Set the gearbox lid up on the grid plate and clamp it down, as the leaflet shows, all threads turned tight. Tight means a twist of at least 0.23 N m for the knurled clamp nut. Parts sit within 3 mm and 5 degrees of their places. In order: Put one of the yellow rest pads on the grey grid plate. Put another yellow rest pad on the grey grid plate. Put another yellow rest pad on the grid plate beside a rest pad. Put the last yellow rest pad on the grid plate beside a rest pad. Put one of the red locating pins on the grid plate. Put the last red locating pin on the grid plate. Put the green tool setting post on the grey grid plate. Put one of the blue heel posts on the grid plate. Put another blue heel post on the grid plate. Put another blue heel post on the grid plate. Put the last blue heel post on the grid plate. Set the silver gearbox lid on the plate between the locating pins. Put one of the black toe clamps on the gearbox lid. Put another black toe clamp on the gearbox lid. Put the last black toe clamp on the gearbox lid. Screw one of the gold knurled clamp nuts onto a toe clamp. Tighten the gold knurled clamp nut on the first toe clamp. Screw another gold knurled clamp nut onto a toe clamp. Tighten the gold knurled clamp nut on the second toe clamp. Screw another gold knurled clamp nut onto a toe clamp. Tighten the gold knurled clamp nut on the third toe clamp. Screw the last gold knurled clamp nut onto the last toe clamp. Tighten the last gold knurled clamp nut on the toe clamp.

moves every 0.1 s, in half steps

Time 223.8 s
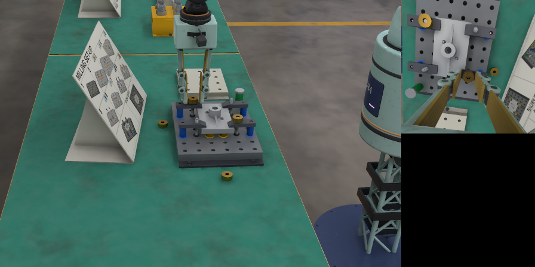C530 R499703652501600500402501480038e551514661

R500500500499422502500
R499500502500422500500
R500500500500422500500
R500500500500422500500
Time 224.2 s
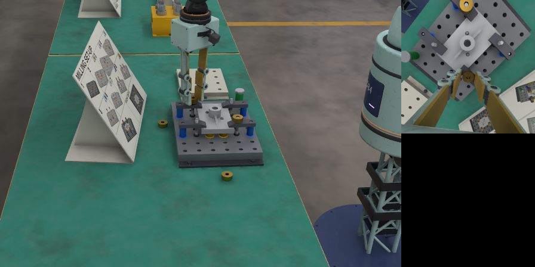C530 R499703652500600500431500428038e551513661

R500498500500420500500
R500500500500420500500
R500500500500424500500
R500500500500450500500
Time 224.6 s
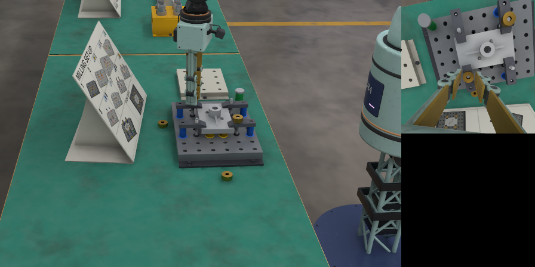C530 R499703652500600500485500401038e551513661

R500500500500482500500
hold
R500500500500500500462
hold
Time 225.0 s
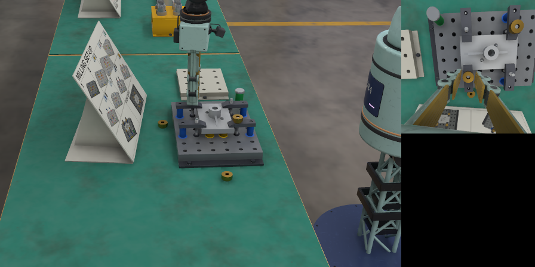C530 R499703652500600500494500400036e551513661

hold
hold
R500500500500504500500
R500500500500528500500
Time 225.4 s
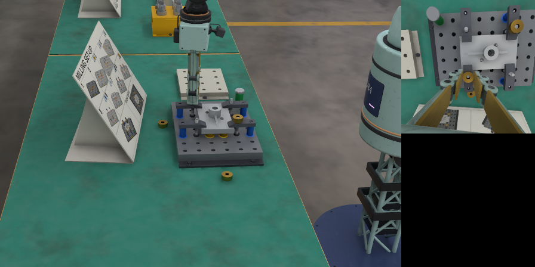C530 R499703652500600500493500400029e551513661

R500500500500560500500
R500500500500576500500
R500502500500578500500
R500502500500578500500
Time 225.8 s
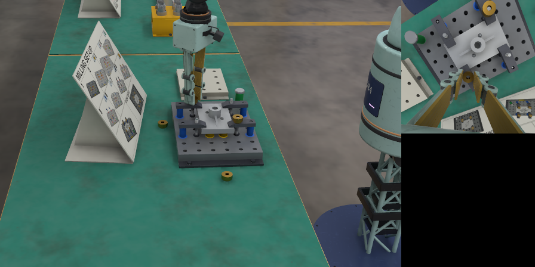C530 R499703652500600500443500418029e551513661

R499502502500580500500
R499502502500580500500
R500502500500578500500
R500502500500578500500
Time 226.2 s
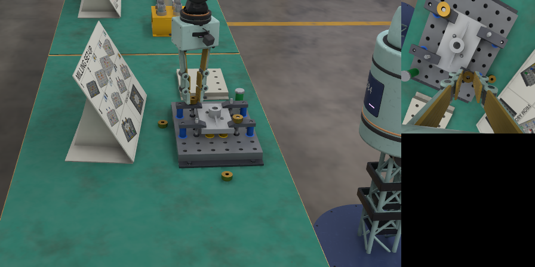C530 R499703652500600500406500466029e551513661

R502502501500578500500
R501502503500578500500
R501502503500578500500
R502502501500578500500
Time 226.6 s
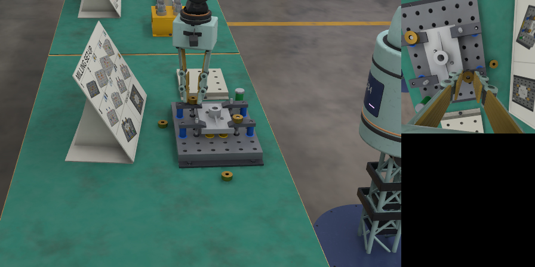C530 R498703652500600499403500526029e551513661

R502502501501578498500
R502502501501578498500
R502502501500580500500
R502502501500580500500
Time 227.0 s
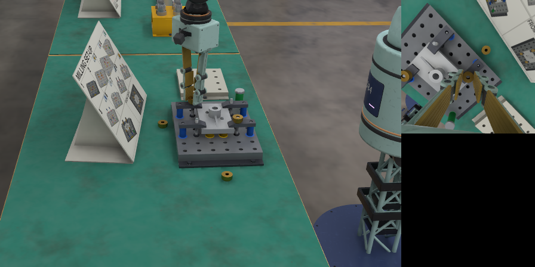C530 R498703652500600500436500577029e551513661

R502502501500578500500
R502502501501578498500
R502502501499580497500
R502502501500578500500
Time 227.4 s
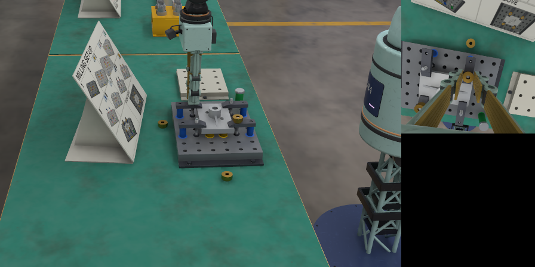C530 R498703652500600500493500600029e551514661

R502502501500578500500
R502502501500578500500
R502502501499578497500
R502502501498580499500
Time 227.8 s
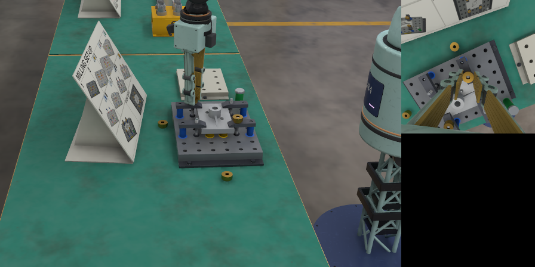C530 R498703652500600500551500586029e551514661

R502502501500580500500
R502502501500578500500
R502502501500578500500
R500502500498580499500
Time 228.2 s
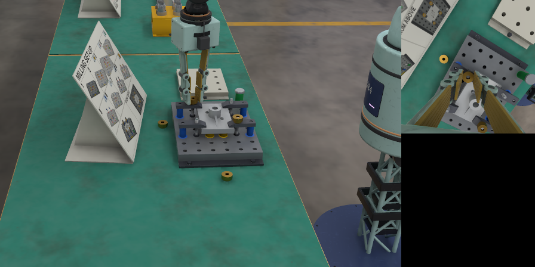C530 R498703652500600500591500541029e551513661

R500502500500580500500
R500502500500578500500
R500502500500578500500
R500502500498580499500
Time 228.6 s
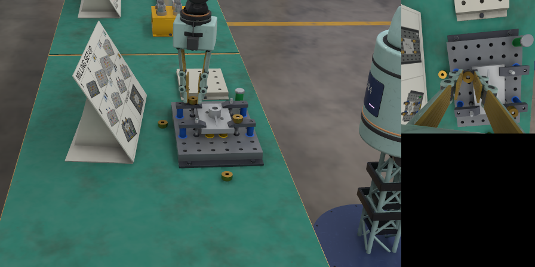C530 R499703652500600500598500481029e551514661

R500502500500580500500
R500502500500578500500
R500502500500578500500
R500502500500578500500
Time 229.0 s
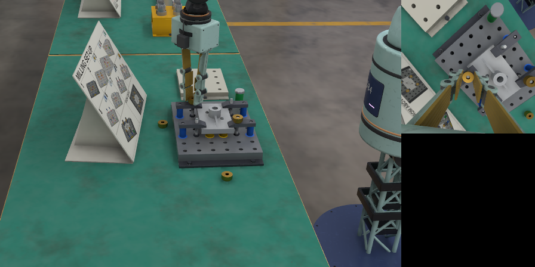C530 R499703652500600500569500427029e551514661

R500502500500574500500
R500502500500546500500
hold
hold
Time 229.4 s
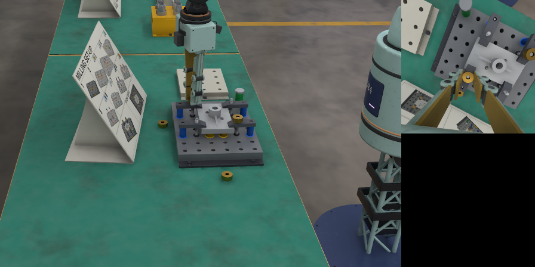C530 R499704652500600500539500408029e551514661

hold
R500502500500500500510
R500502500500500500508
hold
hold
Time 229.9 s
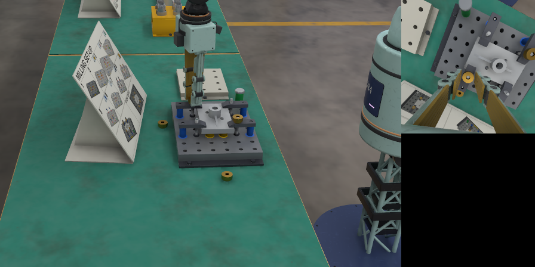C530 R499704652500600500539500408037e551514661

R500498500500480500500
R500498500500448500500
R500500500500426500500
R500500500500422500500
